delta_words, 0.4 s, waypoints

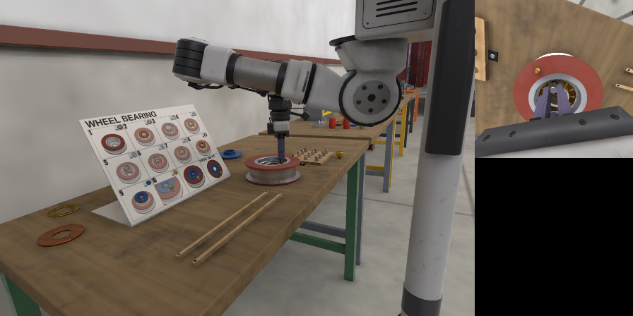R 135 245 931, -1 100 1, -8 1 -100, 13. Base. Camera 324, -2 25 97, 100 7 0

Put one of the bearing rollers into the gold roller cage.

R down 9 close 3 B500500500
